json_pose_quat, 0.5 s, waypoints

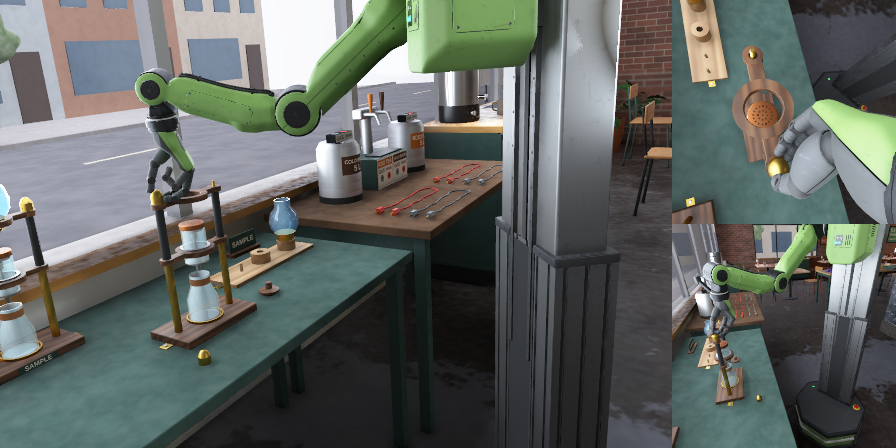R 626 -274 350, 59 -2 -81, -80 -15 -58, 22, tips 12 29 124, 23 64 125, 7 66 126, -10 41 61. Base. Camera 350 953 595, -7 -96 -28, -99 10 -7
{"arm": {"position": [0.626, -0.274, 0.350], "rotation": [0.194, -0.719, 0.622, -0.240], "gripper": 0.022, "thumb": [0.012, 0.029, 0.124], "index": [0.023, 0.064, 0.125], "middle": [0.007, 0.066, 0.126], "ring": [-0.010, 0.041, 0.061]}, "base": [0.000, 0.000, 0.000]}

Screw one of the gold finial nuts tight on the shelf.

{"arm": {"position": [0.629, -0.273, 0.347], "rotation": [0.195, -0.720, 0.621, -0.239], "gripper": 0.035, "thumb": [0.015, 0.021, 0.124], "index": [0.023, 0.071, 0.125], "middle": [0.007, 0.072, 0.125], "ring": [-0.010, 0.040, 0.066]}}
